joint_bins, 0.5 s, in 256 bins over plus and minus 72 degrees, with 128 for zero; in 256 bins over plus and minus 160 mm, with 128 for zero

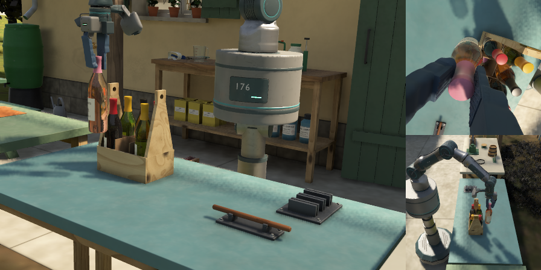R joints 36 49 79 0 52 -109, 560 -391 358, 0 0 -100, -95 30 0, 24. Torso joints 383. Base. Camera 1917 372 514, -93 -29 -23, -30 95 4

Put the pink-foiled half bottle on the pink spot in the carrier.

123 114 162 128 109 133 0 128 128 128 128
